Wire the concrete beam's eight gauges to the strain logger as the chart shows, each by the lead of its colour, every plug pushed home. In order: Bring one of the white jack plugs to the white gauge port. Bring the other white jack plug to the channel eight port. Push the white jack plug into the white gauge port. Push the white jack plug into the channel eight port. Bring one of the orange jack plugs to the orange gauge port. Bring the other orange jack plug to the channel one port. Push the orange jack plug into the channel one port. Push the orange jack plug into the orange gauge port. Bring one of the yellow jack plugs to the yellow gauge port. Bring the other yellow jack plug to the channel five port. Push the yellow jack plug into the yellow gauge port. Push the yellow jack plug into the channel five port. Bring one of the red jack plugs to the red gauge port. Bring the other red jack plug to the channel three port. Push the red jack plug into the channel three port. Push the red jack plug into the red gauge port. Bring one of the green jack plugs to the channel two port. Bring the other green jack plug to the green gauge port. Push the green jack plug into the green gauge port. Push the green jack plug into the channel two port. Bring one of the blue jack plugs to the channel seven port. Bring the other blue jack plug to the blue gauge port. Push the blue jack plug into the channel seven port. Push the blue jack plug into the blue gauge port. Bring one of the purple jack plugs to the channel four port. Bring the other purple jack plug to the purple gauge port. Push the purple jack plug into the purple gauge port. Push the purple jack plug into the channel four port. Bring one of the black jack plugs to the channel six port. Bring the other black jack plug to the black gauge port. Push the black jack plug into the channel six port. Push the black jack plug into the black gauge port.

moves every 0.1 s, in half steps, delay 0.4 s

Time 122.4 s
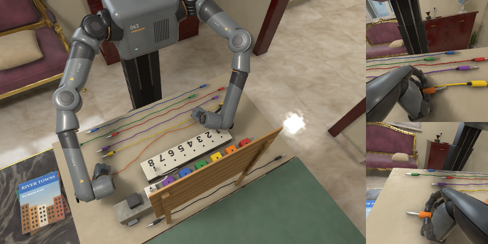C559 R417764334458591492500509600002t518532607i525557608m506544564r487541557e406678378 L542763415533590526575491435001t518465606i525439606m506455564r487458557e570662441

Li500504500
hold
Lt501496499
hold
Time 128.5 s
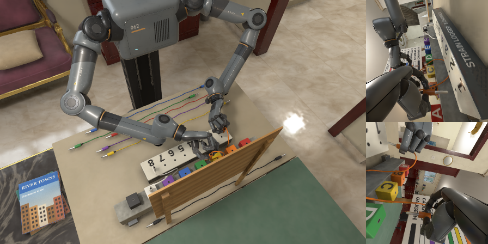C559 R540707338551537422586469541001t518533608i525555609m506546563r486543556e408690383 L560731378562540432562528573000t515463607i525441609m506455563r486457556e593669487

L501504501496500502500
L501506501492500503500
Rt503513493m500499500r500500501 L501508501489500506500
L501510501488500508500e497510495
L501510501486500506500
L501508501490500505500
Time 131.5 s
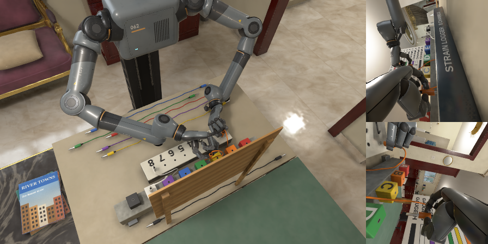C559 R540707338551537422586469541001t517533608i525555609m506545563r486543557e408690383 L561741378558534427561542568000t514462607i525441609m506455563r486457556e590678484

Rt502513494i499489494 L500506503t500501500i500499500
Lt500502500
L501504501t501503500i500498500
Lt501503500i500498500
Lt500504500i500496500
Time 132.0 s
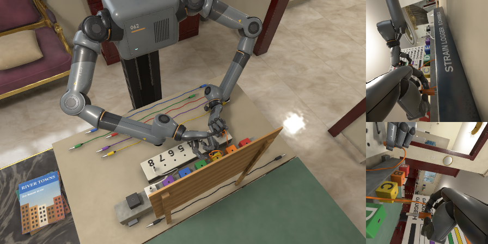C559 R540707338551537422586469541001t517533608i525555609m506545563r486543557e408690383 L560742378558535427561542568000t513462607i525441609m506455563r486457556e590678484

hold
Lt501503501i500499500m500501503r500501503
Lt502503501i500501500m500500506r500501505
Lt503503501m500500506r500501505
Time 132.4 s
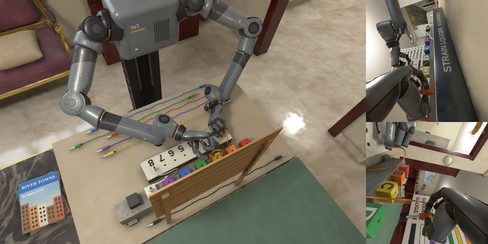C559 R540707338551537422586469541000t514533608i525555609m506545563r486543557e408690383 L561742378558535427561541568003t514466607i525437609m506455563r486457556e590678485

L500498500m500500506r500501505
L500496500m500500505r500501504
L500490500504502498500m500501505r500501504
L500484497508504497500r500501503
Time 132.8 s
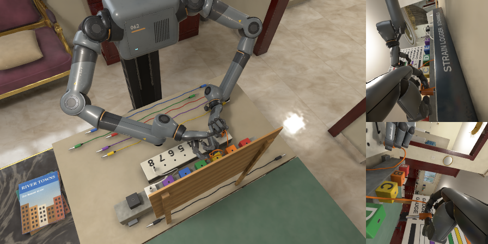C559 R540707338551537422586469541000t514533608i525555609m506545563r486543557e408690383 L561742378558535427561541568007t516470608i525437609m506455568r487458561e590678485

L500478497514506496500
L500474497517508496500t501497500i500503500m500500501
L500480497512506495500t500495500i499505500
L501488499507504498500i499505500
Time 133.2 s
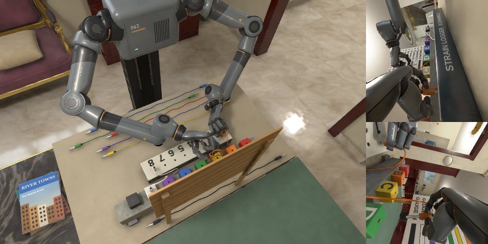C559 R540707338551537422586469541000t514533608i525555609m506545563r486543557e409690383 L561740378558537427562539568008t517471608i525437609m506456574r487459566e591676485

L500496500503502500500t500497500i500505500
Lt500498500i499505500
Lt500497500i499505500
Lt500497500i500503500
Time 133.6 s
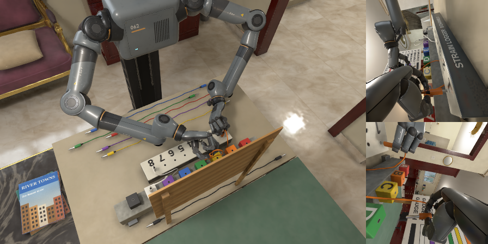C559 R540707338551537422586469541000t514533608i525555609m506545563r486543557e408690383 L561736378556542428566530569002t517467608i525441609m506456575r487460567e592670487

L500502500t500496500i500500499
L501508501t500499499
L501514501t501498498i500504498m500500499
L500518500t501497498i499507498m500500497r500500497e498504490
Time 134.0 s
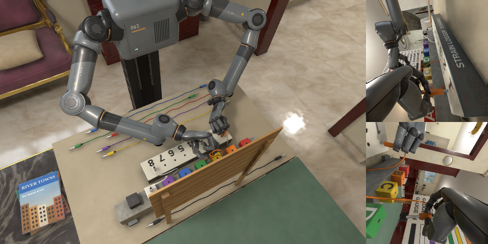C559 R540707338551537422586469541000t514533608i525555609m506545563r486543557e408690383 L560736377555542428566530569000t517464608i525446610m506456575r487460567e592670487

L501526501t501495497i499508497
L503532503m500500497r500500497
L503534503m500500497r500500497
L503526503m500500497r500500497
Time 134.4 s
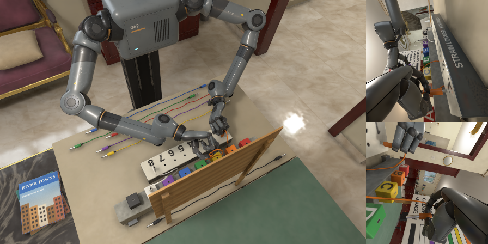C559 R540707338551537422586469541000t514533608i525555609m506545563r486543557e408690383 L560737377556541428566531568000t517463607i525446609m506456574r487460566e592671486

Lm500500497r500500497
Lm500500497r500500497
L503522503
R503502497500500500500 Lm500500497r500499497
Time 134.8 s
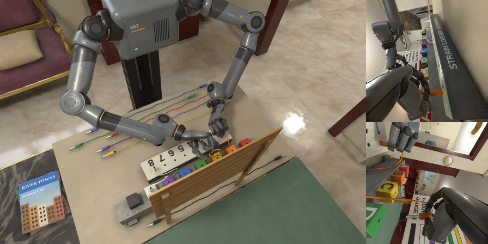C559 R540707338551537422586469541000t514533608i525555609m506545563r486543557e409690383 L560740377556541428566531568000t517463607i525447608m506456570r487459562e592672485

hold
Lt502493497i500509496m500499498r500499499
R507500498 L503518503t503486493i499515491
R511500499 L503514503t505478486i499521484
R514498502 L504510504r500499500
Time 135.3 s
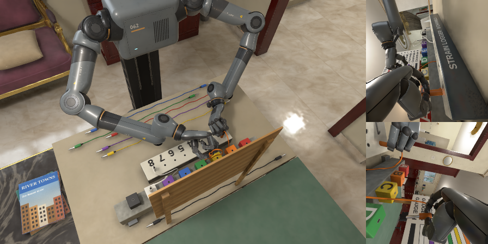C559 R540707338551537422586469541000t514533608i525555609m506545563r486543557e408690383 L560740377556541428566531568000t517462607i525447608m506456566r487459558e592672485

R516496506 L503504503t505479487
R519494509 L503500503t504487492i499514489m500501502r500500502
R522496511 L502496504t503502499i500499497m500501507r500501505
R523496513 L499492507t502513502i501488500m500501509r500500507
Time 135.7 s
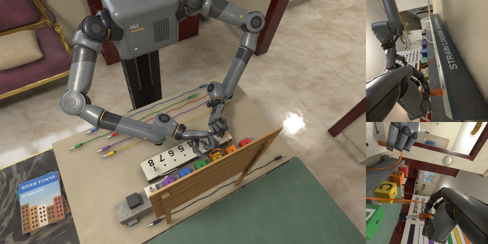C559 R541706338551537422586469541000t514533608i525555609m506545563r486543557e410689382 L560740377555541428566531568000t516461606i524447608m506455565r487458557e592672485

R525496514 L494488513t502515503i501486501m500500507r500501506
R524496516 L490484520497500503500t500513502i501487502m500500504r500501505
R522498514 L490480523492500509500t500505500i500495500
R522500511 L496476523485502514500
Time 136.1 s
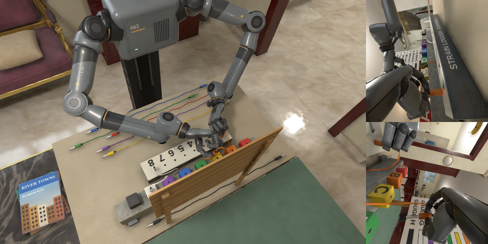C559 R544706340551537422586469541000t514533608i525555609m506545563r486543557e412688381 L560740377555542428566531569000t515460606i525447608m506456567r487458559e592672485

R523500513 L507472522481502515500t500499500i500501500
R523504513 L521468516477502520500
R523502513 L533466508476502524500
R522502511 L545464500477502523500e504480511
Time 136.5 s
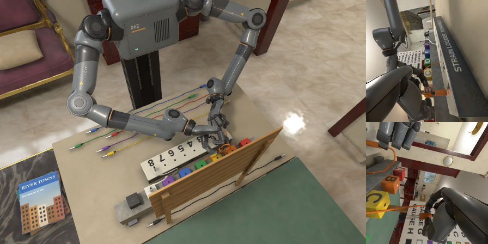C559 R550705343551537422586469541000t514533608i525555609m506545563r486543557e416687380 L559736381554542427565534568014t517475608i526432609m506456575r487459566e593670489

R522504511 L558464492478502518500e504474504
R522506511 L570462487484502512500e505470507
R522506511 L577460483492502506500e504470514
R523506513 L580460480500504497500e504462511
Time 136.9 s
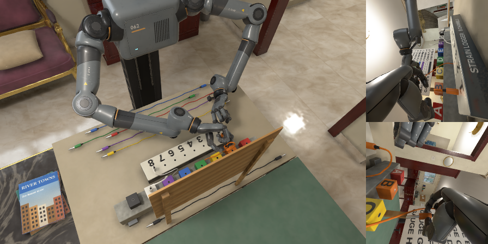C559 R556705346551537422586469541000t514533608i525555609m506545563r486543557e422687379 L564728385546536419558557559013t517474608i526433609m506456575r487459567e594666495

R522506514 L577462480509504490500
R519510512 L570468479516502482500
R518512510 L558476479523502477500
R518516510 L551480481524502476500
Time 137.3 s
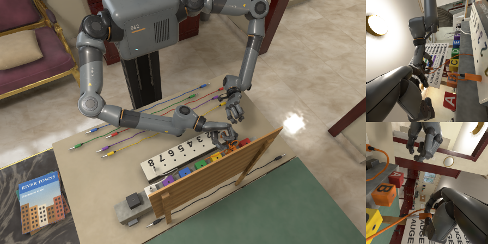C559 R560707348551537422586469541000t514533608i525555609m506545563r486543557e426688380 L577720382542532415554566552013t517474608i526433609m506456575r487459567e594661496

R515516508 L546484484524502476500
R512516505 L539490486523502477500
R509516505 L538492488520500480500
R504512504 L526498491513500488500
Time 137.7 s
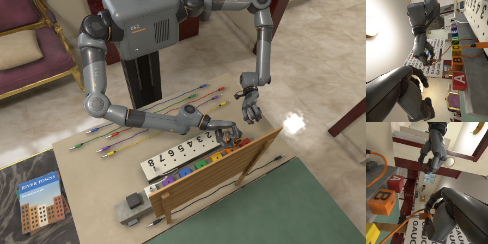C559 R565709351551537422586469541000t514533608i525555609m506545563r486543557e430690381 L592714377544536418563553557013t517474608i526433609m506456575r487459567e595652497

R503508503 L519498493509500492500
L511500496
hold
hold
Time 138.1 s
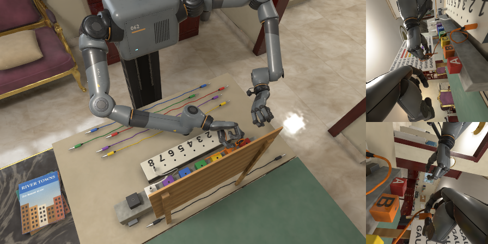C559 R567712352551537422586469541000t514533608i525555609m506545563r486543557e433693383 L602711374550541423571532563013t517474608i526433609m506456575r487459567e594647497

hold
R499502501503500497500
R500504503504500496500
R500506506505500491500
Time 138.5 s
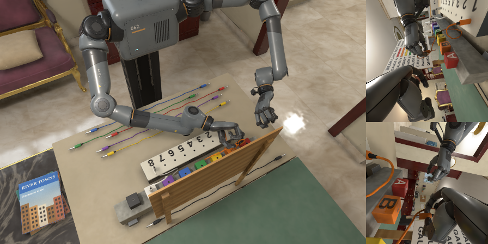C559 R568713352551537422586469541000t514533608i525555609m506545563r486543557e434694384 L605711373551542425572527564013t517474608i526433609m506456575r487459567e594645496

R499510507506500490500
R499512507508500488500t505514493i499488492
R498510506509500490500t504513494i499489493
R497510503507500493500e502528531
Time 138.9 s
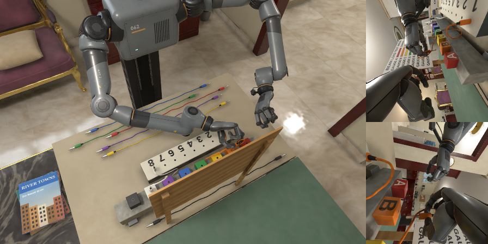C559 R568714353552537423584465540000t514533608i525555609m506545563r486543557e434698386 L605711373551542425572527564013t517474608i526433609m506456575r487459567e594645496

R499506501504500493500e503520524
Re502514515
hold
hold
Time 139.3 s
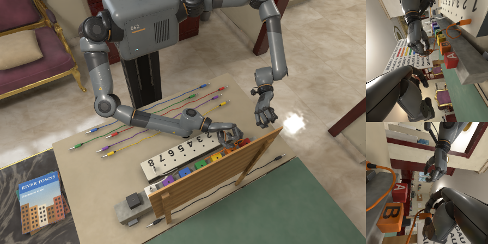C559 R568716354554538425582457538000t514534607i525555609m506545563r486543557e434704392 L605711373551542425572527564013t517474608i526433609m506456575r487459567e594645496

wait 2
R496490499
R490480496501500499500
R480466493501500496500
R471456490
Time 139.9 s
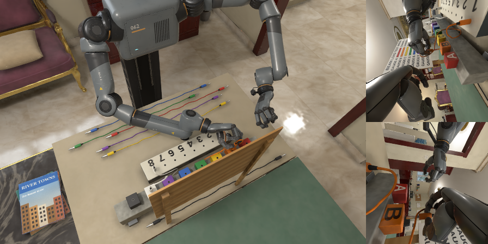C559 R568716354555537426581455537000t514534607i525555609m506545563r486543557e434707395 L605711373551542425572527564013t517474608i526433609m506456575r487459567e594645495

R461452487500500497500
R455454487
R453458490t505514494i499488493
R450462496t505512494i499489493
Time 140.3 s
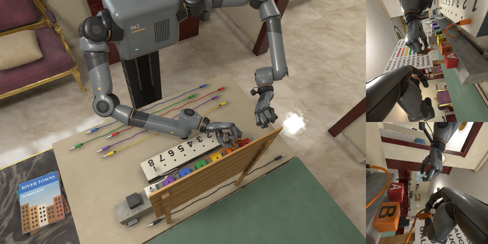C559 R565711353556537426580453537000t514534607i525555609m506545563r486543557e429703390 L605711373551542425572527564013t517474608i526433609m506456575r487459567e594645495

R451472507
R456480517t505514494i499488493
R467488519t505516492i499486490
R478494515t506518491i499483489
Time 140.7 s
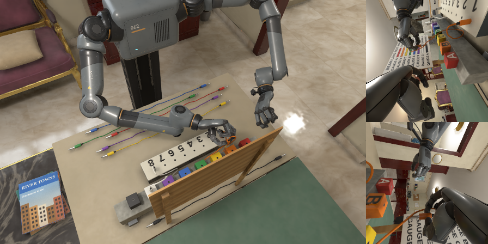C559 R555702351556536426580452537000t514534608i525555609m506545563r486543557e418696384 L605711373551542425572527564013t517474608i526433609m506456575r487459567e594645495

R491498508t505514493i499487492r500500499 L500500500
Rt505512494i499489493
R500500500
hold
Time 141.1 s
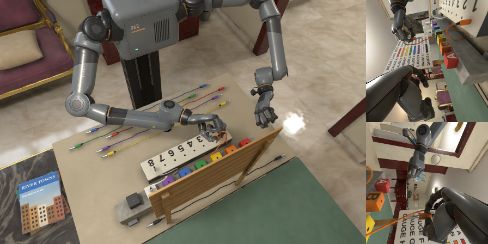C559 R546698354556536426580452537000t514534607i525555609m506545563r486543557e410692384 L604711373551542425572527564013t517474608i526433609m506456575r487459567e594645495

hold
R506498508
R516500515
R531502525e528500495
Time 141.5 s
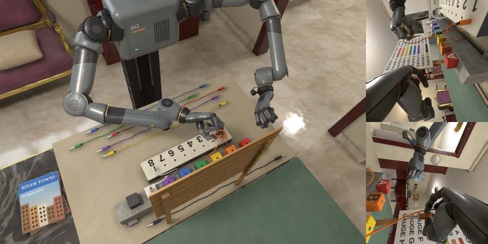C559 R545698354556536426580452537000t514534607i525555609m506545563r486543556e410692384 L605711373551542425572527564013t517474608i526433609m506456575r487459567e594645495

R542506532e538504496
R549512532e547510501
R553520528e551516505
R551526518e550522513
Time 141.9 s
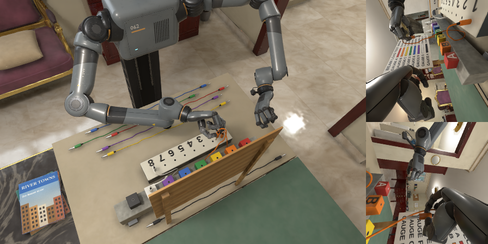C559 R549698357556536426580452537000t514534607i525555609m506545563r486543556e413692383 L604711373551542425572527564013t517474608i526433609m506456575r487459567e594645495

R544534507e545526519
R535542494501500499500t505514494i499488492r500500501e537530525
R526548480t505512494i499489493e529534528
R518544468e523532528
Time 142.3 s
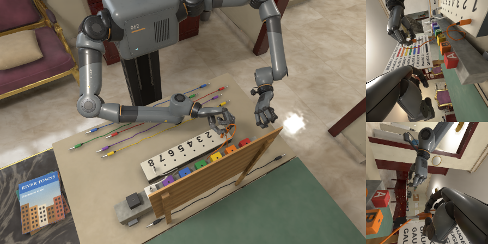C559 R560702363556536426580452537000t514534607i525555609m506545563r486543556e424696384 L605711373551542425572527564013t517474608i526433609m506456575r487459567e594645495

R512536462e520526526
R506526466e514516518
R503516476
R499508489
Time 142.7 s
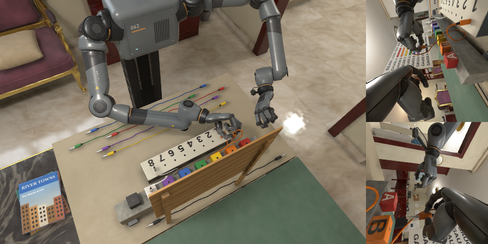C559 R566710361556536426579452537000t514534607i525555609m506545563r486543557e430701389 L605711373551542425572527564013t517474608i526433609m506456575r487459567e594645495

R498502496
hold
hold
hold
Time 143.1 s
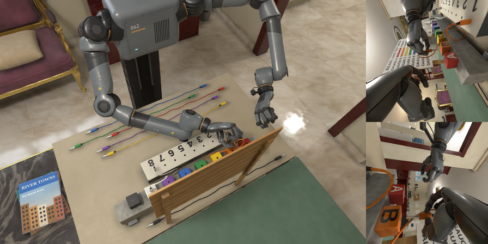C559 R568715354556536426579452537000t514534607i525555609m506545563r486543557e433705393 L605711373551542425572527564013t517474608i526433609m506456575r487459567e594645495

hold
R501498501500504500500
R501498501500510500500e508512512
R500500503499516499500e511512515
R500500503499524499500t505514494i499488492
R501500501500532500500t505512495i499489493
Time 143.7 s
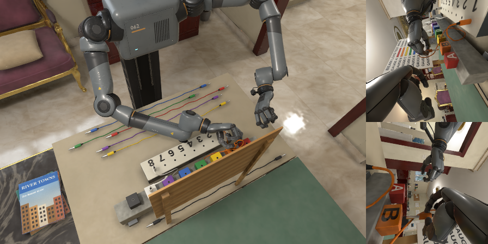C559 R568715354557536426579452537000t514534607i525555609m506545563r486543557e433705393 L605711373551542425572527564013t517474608i526433609m506456575r487459567e594645495

R501504501500536503500t505514494i499488492
R501504501499538501500t505516492i499486490
R501502501500536500500t506518491i499484489
R500500503500532500500t506521489i498482487
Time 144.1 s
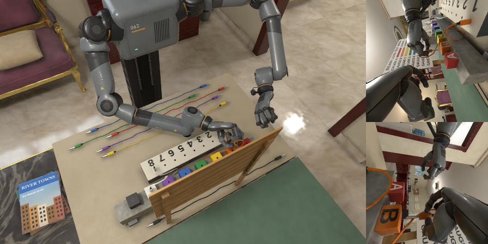C559 R568715354548535420583451528000t514534607i525555609m506545563r486543557e436707395 L604711373551542425572527564013t517474608i526433609m506456575r487459567e594645495

R500500503500528500500t507522487i498480485
R501500501500522500500t507522488
R501498501500514500500t508517492i499484489m500501499r500500499
Rt507512494i499488492r500500498
